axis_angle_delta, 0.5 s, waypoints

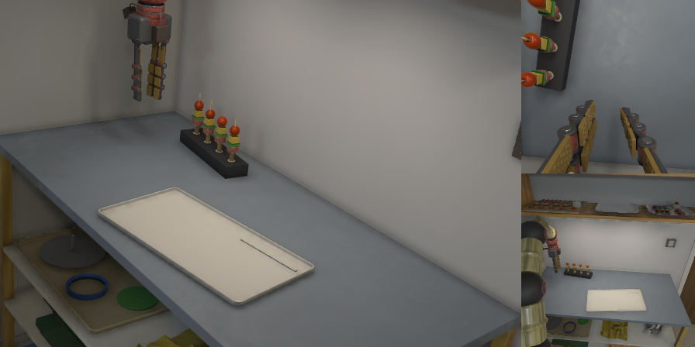R 649 345 143, 1 0 -100, -93 -36 -1, 35. Base. Camera 121 -1260 691, 43 81 -40, 90 -42 12

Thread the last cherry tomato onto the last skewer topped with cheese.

position: -1.6 -0.8 0.0; rotation: -0.24 0.91 0.34 0.6; gripper: 5.5
base: 0.0 0.0 0.0
